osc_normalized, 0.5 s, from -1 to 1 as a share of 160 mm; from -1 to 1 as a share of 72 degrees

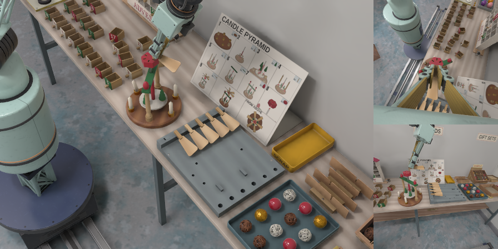R 292 -517 277, 4 43 -90, 100 -10 -1, 10. Base. Camera -646 -1267 1281, 54 37 -75, 56 -83 -1

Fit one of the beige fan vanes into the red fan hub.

[0.000, 0.002, -0.011, 0.000, 0.000, 0.000, 1.00, 0.000, 0.000, 0.000]
